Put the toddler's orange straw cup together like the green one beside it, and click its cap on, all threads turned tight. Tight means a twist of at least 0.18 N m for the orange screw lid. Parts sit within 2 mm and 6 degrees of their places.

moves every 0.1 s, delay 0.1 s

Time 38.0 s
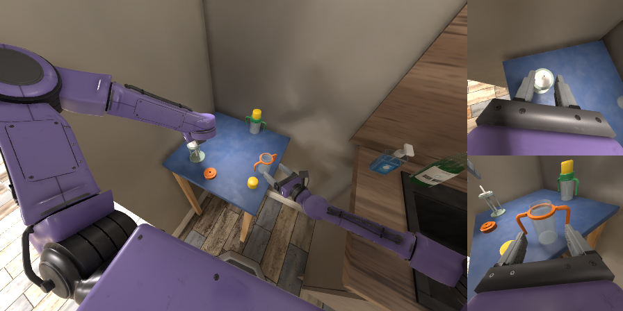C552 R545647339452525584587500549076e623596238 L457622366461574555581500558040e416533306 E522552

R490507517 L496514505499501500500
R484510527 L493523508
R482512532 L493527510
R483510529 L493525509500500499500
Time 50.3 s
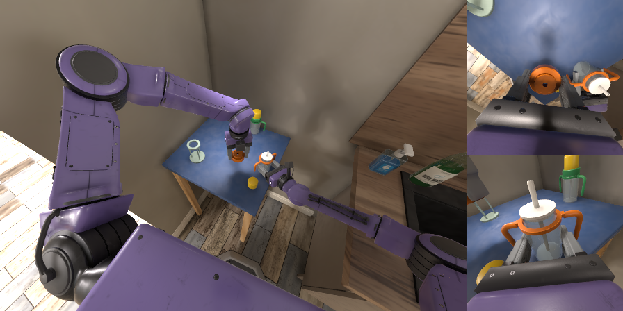C552 R537652353453524585587500549057e613602250 L508632346499600500598501521058e440537316 E522552

L533486504500468500500
L533488504500468500500
L532489504501469500500
L532491503501469500500
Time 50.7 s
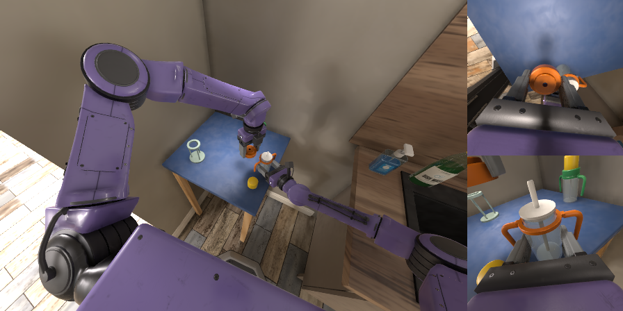C552 R537652353453524585587500549057e613602250 L519627347499600500582501557058e450536316 E522552

L530493503501468500500
L529495503500468499500e529502495
L527498503500468499500e527504495
L525501503500469499500
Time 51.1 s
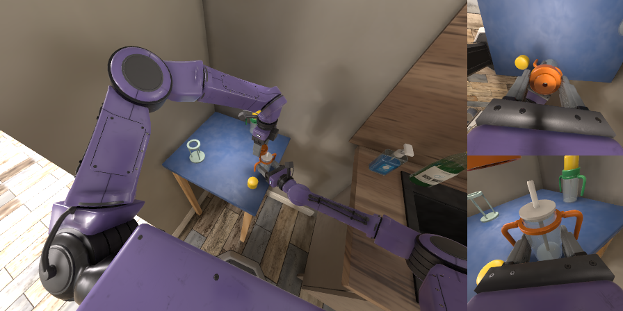C552 R537652353453524585587500549057e613602250 L530624348499600500554500584058e461537315 E522552

L519507502500470500500
L514512502500473500500
L507517501501482500500
L503518501501491500500
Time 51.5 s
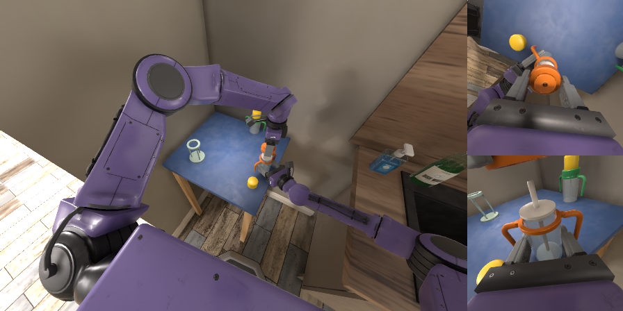C552 R537652353453524585587500549057e613602250 L538625349499600500519501598058e469539314 E522552

L500514500
L500507500
hold
L500501499
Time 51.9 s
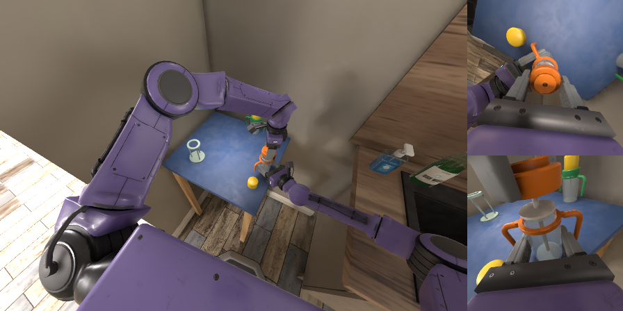C552 R537652353453524585587500549057e613602250 L539631349499600500511500599058e471542314 E522552

hold
hold
hold
L498503500499500499500
L497507500
